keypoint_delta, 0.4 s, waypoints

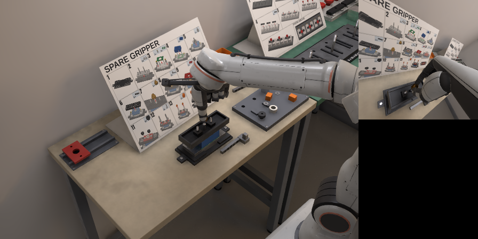R 41 803 921, 0 100 1, 6 -1 100, 2, tips 21 50 177, 22 82 178, 9 64 89, -15 60 80, -31 59 73. Base. Camera 942, -3 67 74, 100 4 0

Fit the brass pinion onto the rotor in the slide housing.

R500508500500500505499500496t501511497i502490497m500500500r501500500l501500500 B500500500
